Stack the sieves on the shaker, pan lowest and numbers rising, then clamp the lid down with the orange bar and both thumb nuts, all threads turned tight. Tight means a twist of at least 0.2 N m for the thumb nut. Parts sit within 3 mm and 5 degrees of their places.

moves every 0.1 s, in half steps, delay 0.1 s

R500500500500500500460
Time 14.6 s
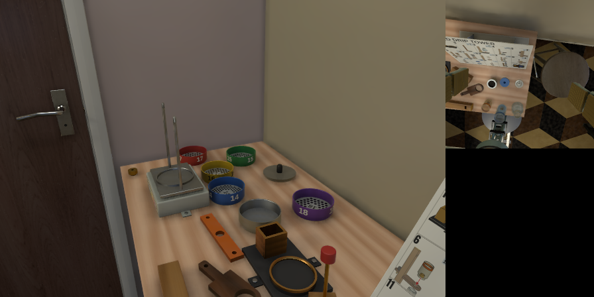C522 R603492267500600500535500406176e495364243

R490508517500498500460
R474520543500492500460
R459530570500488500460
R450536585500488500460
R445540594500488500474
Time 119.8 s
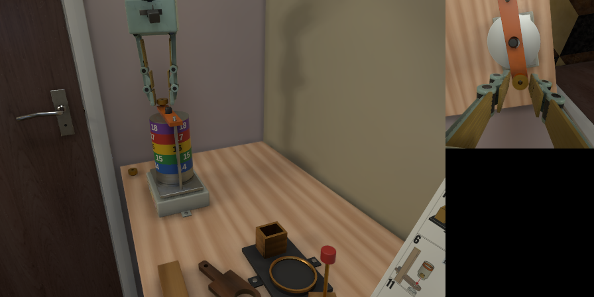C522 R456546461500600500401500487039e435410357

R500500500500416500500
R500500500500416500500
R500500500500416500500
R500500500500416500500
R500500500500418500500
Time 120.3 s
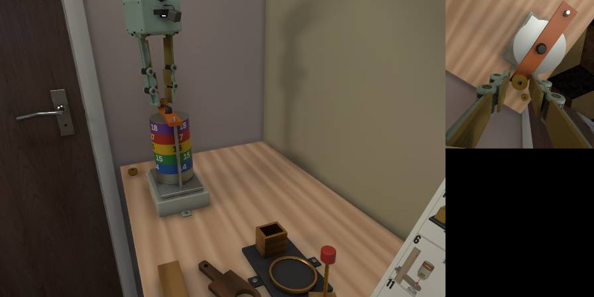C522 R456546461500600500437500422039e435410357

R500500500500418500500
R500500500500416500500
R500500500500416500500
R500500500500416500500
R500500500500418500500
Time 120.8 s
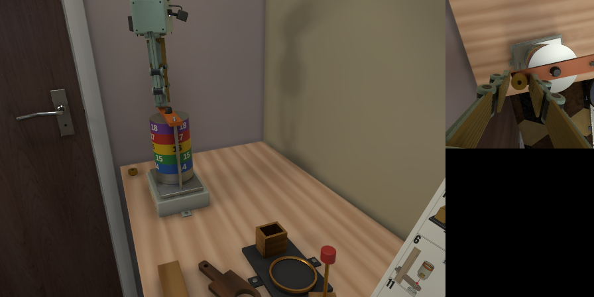C522 R456546461500600500508500400039e435410357

R500500500500418500500
R500500500500416500500
R500500500500416500500
R500500500500416500500
R500500500500418500500
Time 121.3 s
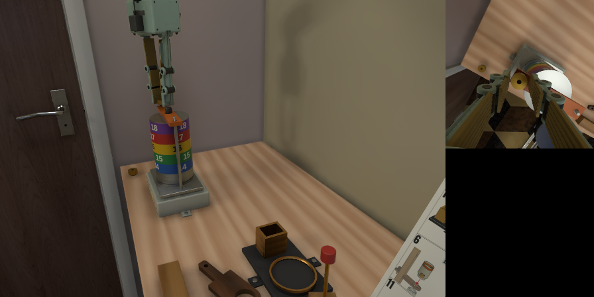C522 R456546461500600500575500433039e435410357

R500500500500418500500
R500500500500416500500
R500500500500416500500
R500500500500416498500
R500500500500418498500
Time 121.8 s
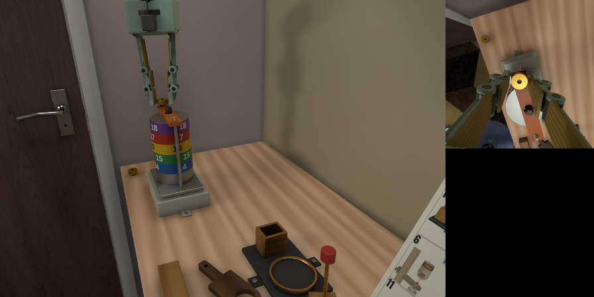C522 R456546461500600500600500503039e435410357

R500500500500418500500
R500500500500416500500
R500500500500416500500
R498500500500416500500
R500500500500418500500
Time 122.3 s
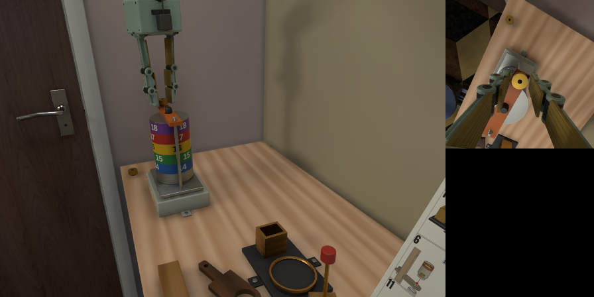C522 R456546461500600500570500571039e435410357

R500500500500418500500
R500500500500416500500
R500500500500416500500
R500500500500416500500
R500500500500418500500
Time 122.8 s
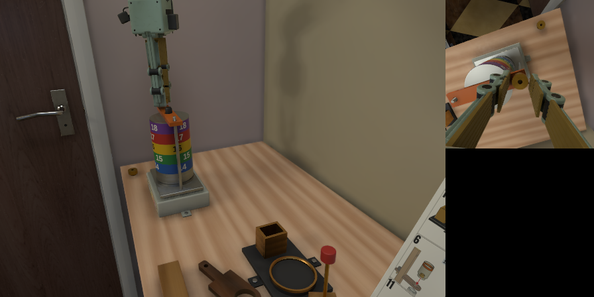C522 R456546461500600500502500600039e435410357

R500500500500418500500
R500500500500416500500
R500500500500416500500
R500500500500418500500
R500500500500418500500
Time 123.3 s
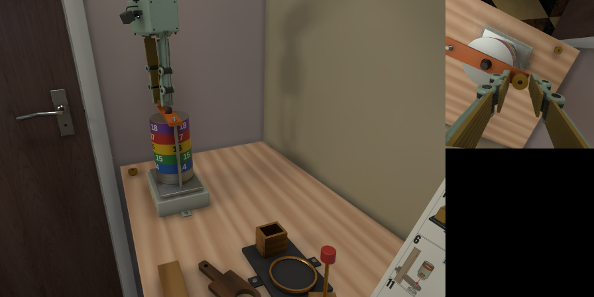C522 R456546461500600500427500569039e435410357

R500500500500422500500
R500500500500450500500
R500500500500480500500
hold
hold
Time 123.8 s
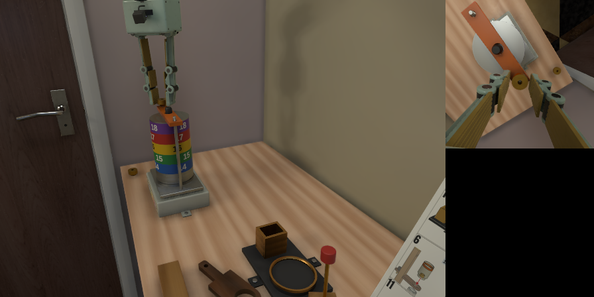C522 R456546461500600500407500537039e435410357

R502500500500502500484
hold
R500500500
hold
hold
R502500498500500500492
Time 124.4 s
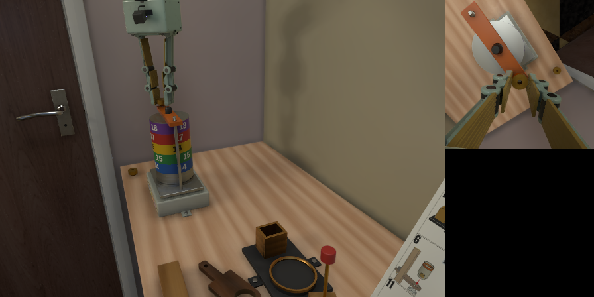C522 R456546461500600500407500537029e435410357

R502500498500506500500
R502500500500534500500
R502500500500564500500
R502500500500582500500
R502500498500586500500
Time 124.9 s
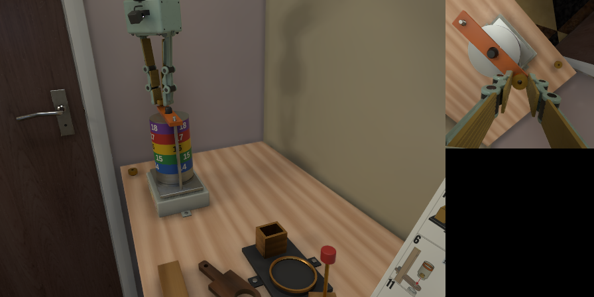C522 R456546461500600500423500563029e435410357

R502500498500584500500
R502500498500584500500
R502500498500584500500
R502500498500586500500
R502500498500586500500
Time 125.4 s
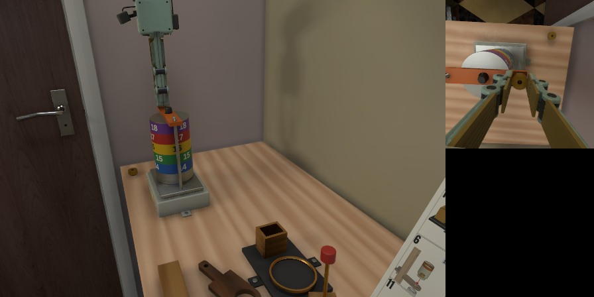C522 R456546461500600500480500598029e435410357

R502500498500584500500
R502500498500584500500
R502500498500584500500
R502500498500586500500
R502500498500586500500
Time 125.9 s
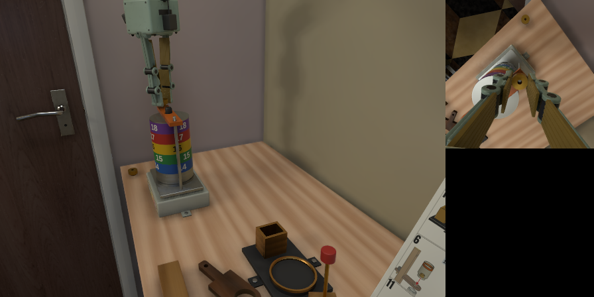C522 R456547461500600500553500585029e435410357

R502500498500584500500
R502500498500584500500
R502500498500586500500
R502500498500586500500
R502500498500584500500
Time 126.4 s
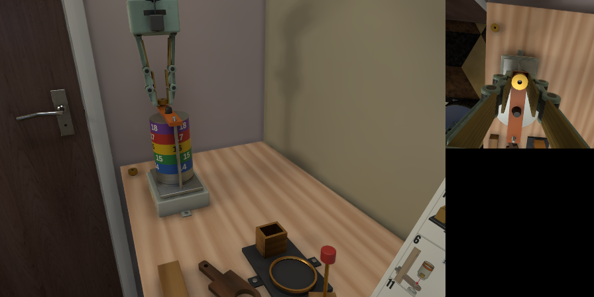C522 R456547461500600500599500517029e435410357

R502500498500584500500
R502500498500584500500
R502500498500586500500
R502500498500586500500
R502500498500584500500
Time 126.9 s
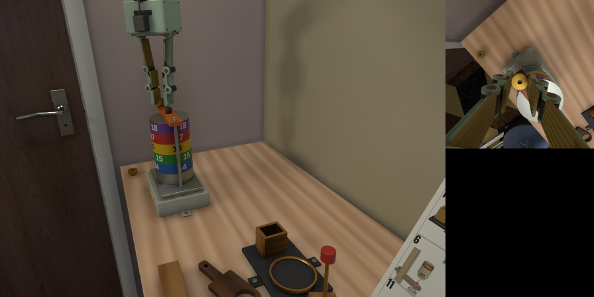C522 R456547461500600500583500444029e435410357

R502500498500584500500
R502500498500586500500
R502500498500586500500
R502500498500584500500
R502500498500584500500
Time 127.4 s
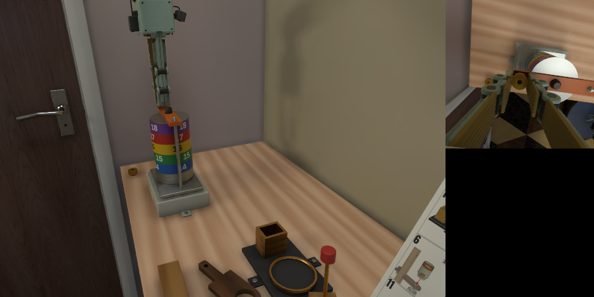C522 R456547461500600500529500404029e435410357

R502500498500584500500
R502500498500584500500
R502500498500586500500
R502500498500586500500
R502500498500584500500
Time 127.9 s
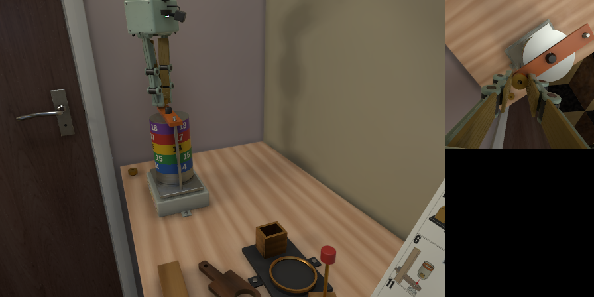C522 R456547461500600500449500414029e435410357

R502500498500584500500
R502500498500586500500
R502500498500586500500
R502500498500584500500
R502500498500578500500
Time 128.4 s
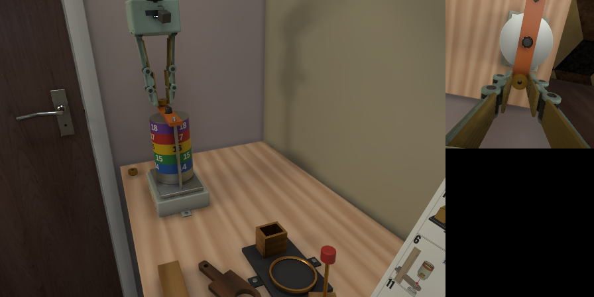C522 R456547461500600500406500466029e435410357

R502500498500552500500
hold
hold
hold
R500500500
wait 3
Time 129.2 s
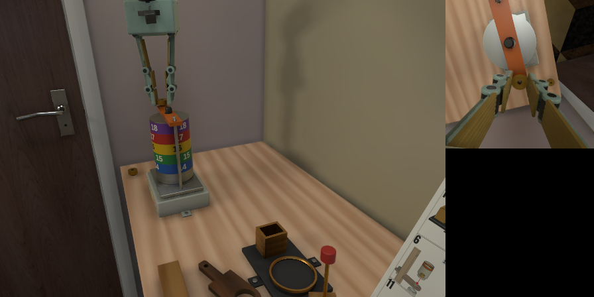C522 R456547461500600500400500503029e435410357

R500500500500500500521
hold
hold
hold
hold
hold
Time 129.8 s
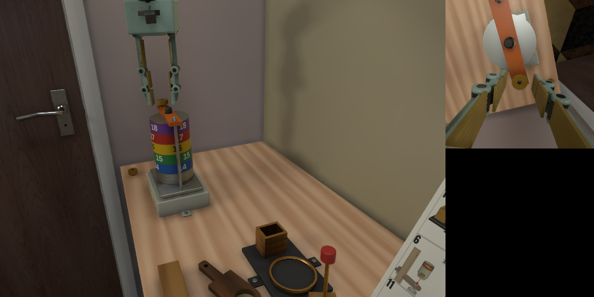C522 R456547461500600500400500503050e435410357

R500498500
R502496500
R502484498500498500500
R500464500500490500500
R494448503500474500500
R485448508500452500500
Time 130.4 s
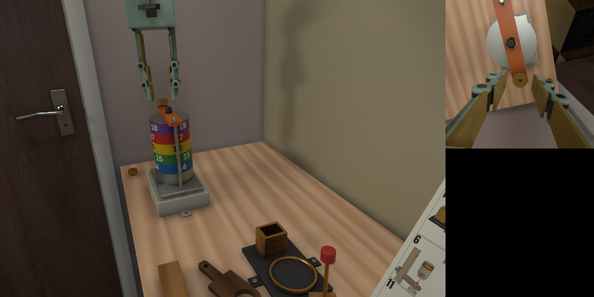C522 R456542461500600500400500498050e435409356

R473466515500436500500
R456496522498430500500
R443528532498428500500
R431558537500428500500
R429574537500428500500
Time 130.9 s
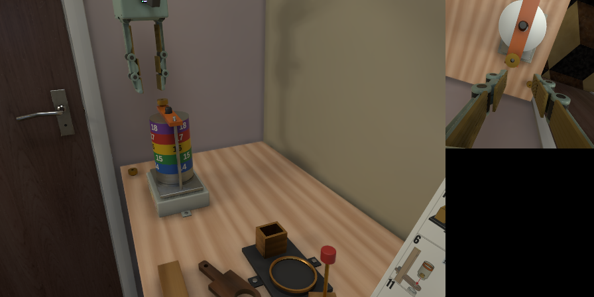C522 R446539466500600499418500442050e430410358

R431582535502430500500
R437588534502430500500
R447590529502428502500
R454596527502428502500
R460604522502428502500
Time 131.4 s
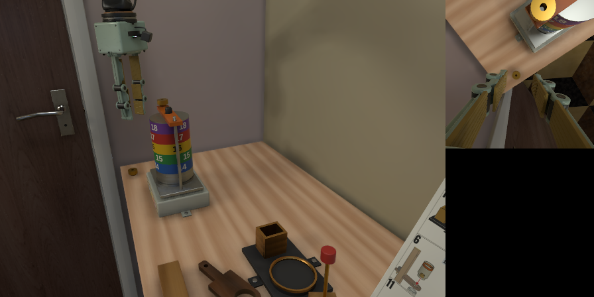C522 R429564475500600498476499403050e420429370

R466604517504428502500
R473606515504430502500
R483604510504430502500
R487600507502428502500
R492586505502428502500
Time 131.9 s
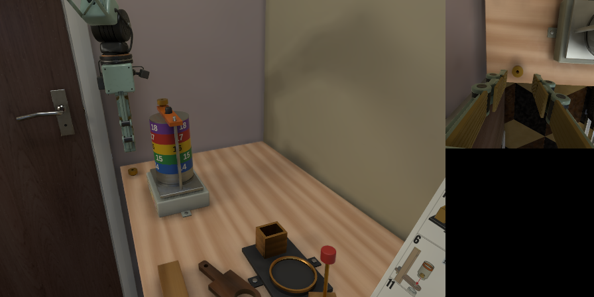C522 R422588479500600499534499406050e417444376

R496570502504430500500
R498550500504440500500
R500524500502466500500
hold
hold
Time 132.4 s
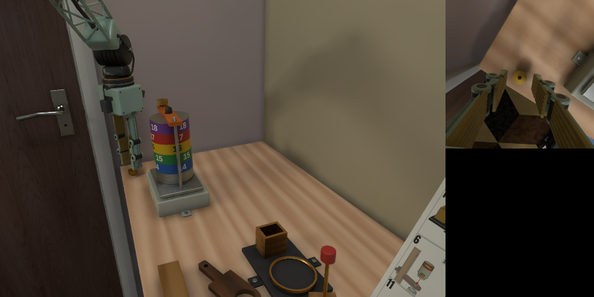C522 R422602479500600499574499432050e416454380

hold
R500510500
R500520498
R498528498
R498526500
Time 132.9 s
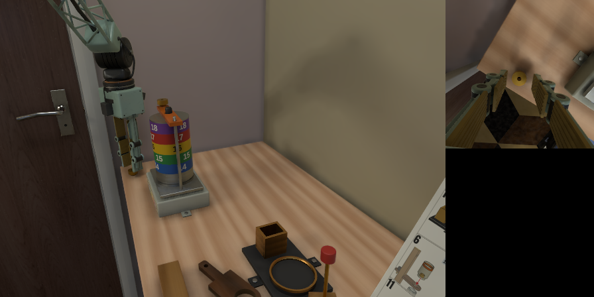C522 R422605479500600500573500432050e416456380

R500520500
R500518500
R500510500
hold
hold
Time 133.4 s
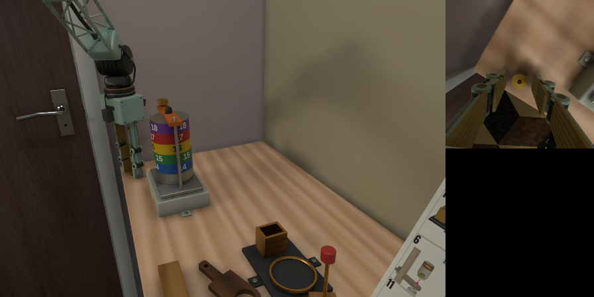C522 R422609479500600500573500432050e416459381

hold
R500500500500500500475
hold
hold
hold
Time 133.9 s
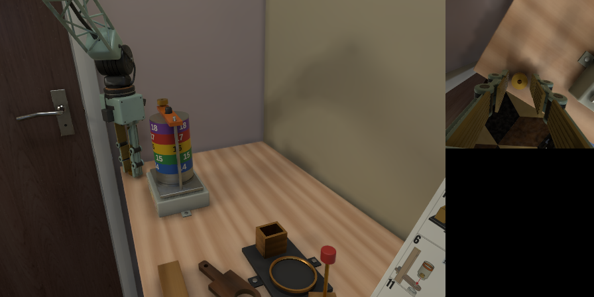C522 R422608479500600500573500432037e416459381

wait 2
R500500500500500500495
R500496500
R500488500500496500500
R500466500500484500500
R500442500500468500500
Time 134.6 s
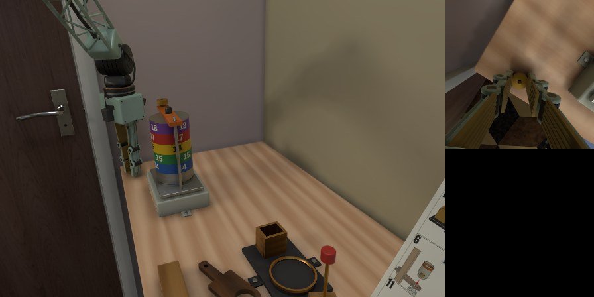C522 R422608479500600500574500432028e416458381

R500414500500450500500
R500394500500440500500
R502388498498436500500
R502388498496434500500
R507390493496434500500
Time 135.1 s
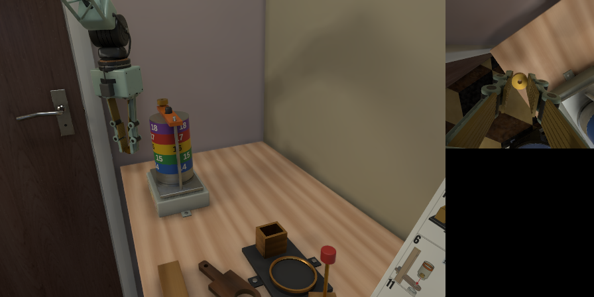C522 R422586479500600502596500471028e416442376

R513390489498434500500
R522392478498434500500
R529398467498434500500
R540408456498434500500
R549416447498436500500
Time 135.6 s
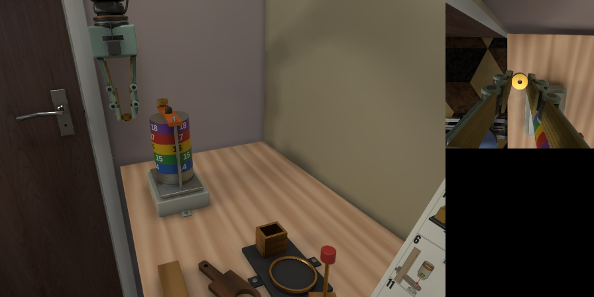C522 R426558474500600501595500530028e418423367

R558430438496436500500
R563442429496434498500
R571456423496434498500
R573466420496434498500
R577478420496434498500
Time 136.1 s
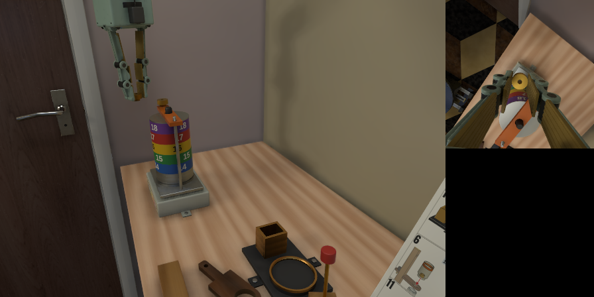C522 R442540456500600502557499582028e428399350

R576484418496434498500
R578488416496436498500
R576492416496436498500
R567502427498434498500
R556514438498434498500
